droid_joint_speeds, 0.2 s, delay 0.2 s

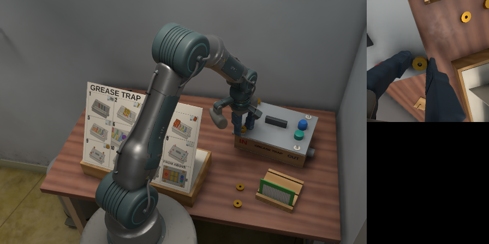R joints 52 31 109 0 39 -70, 348 -412 138, 0 -1 -100, -31 95 -1, 35. Torso joints 248. Base. Camera -573 -78 1197, 69 -10 -72, -20 -98 -6

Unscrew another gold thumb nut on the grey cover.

[-0.03, 0.07, -0.15, 0.02, 0.11, 2.15, 0.61, 0.000, 0.000, 0.000, 0.00]
